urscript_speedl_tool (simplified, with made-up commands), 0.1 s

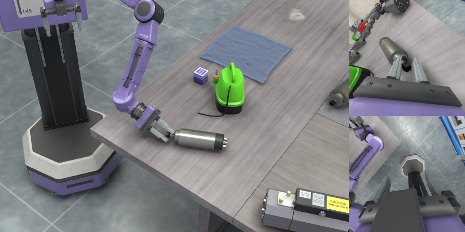R -353 851 1284, 0 100 0, -95 0 -31, 94. L -3 1219 1150, 79 42 -45, -60 70 -39, 28. Camera 2007, 1 70 72, 100 -2 0

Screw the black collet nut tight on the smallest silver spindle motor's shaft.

right: speedl(in_tool([0.000, 0.000, 0.000, 0.00, 0.00, 0.00]), a=5)
right: rq_move(0)
left: speedl(in_tool([-0.014, 0.001, 0.006, 0.03, 0.14, -0.28]), a=5)
left: rq_move(187)
